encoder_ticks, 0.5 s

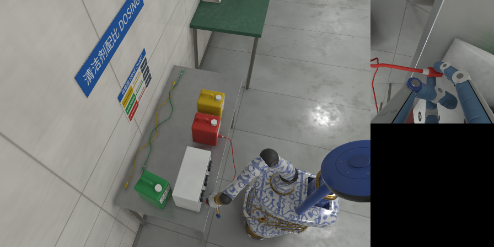R joints -17 25 28 109 -46 42 80, 489 259 859, 38 -5 -92, 92 -9 38, 23, tips 0 29 102, 15 3 151, -13 5 151. Torso joints 425. Base. Camera 378 707 2559, 21 -48 -85, -95 -29 -8
1859,2338,2365,3288,1530,2523,2955,23,0,29,102,15,3,151,-13,5,151,425,0,0,2048

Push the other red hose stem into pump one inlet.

1860,2346,2363,3276,1530,2524,2948,8,0,29,102,-1,1,145,2,2,144,425,0,0,2048
